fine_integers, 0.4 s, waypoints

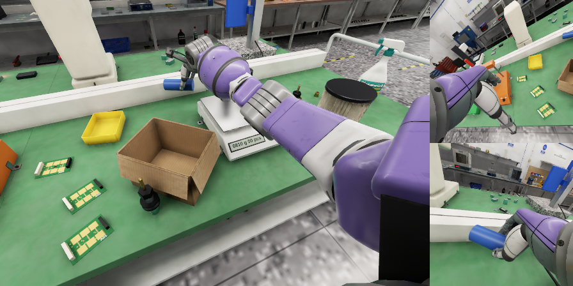R 775 -447 815, 36 16 -92, 70 -70 15, 36, tips 16 20 124, 20 72 126, 4 71 125, -13 70 122. L 470 120 1102, 0 0 -100, -100 0 0, 96, tips 15 12 123, 21 -106 124, 4 -106 125, -13 -107 122. Camera 186 -57 1154, 52 -50 -69, -69 -72 0
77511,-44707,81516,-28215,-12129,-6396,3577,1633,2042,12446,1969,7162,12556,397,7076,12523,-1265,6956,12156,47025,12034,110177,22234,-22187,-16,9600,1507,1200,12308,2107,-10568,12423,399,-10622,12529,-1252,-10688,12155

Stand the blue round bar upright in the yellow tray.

77256,-42418,82835,-28591,-13944,-5279,2117,1778,6349,10645,1977,4435,11656,476,5655,12030,-1176,6417,11986,46996,12065,110178,22234,-22187,-11,9600,1507,1200,12308,2107,-10568,12423,399,-10622,12529,-1252,-10688,12155
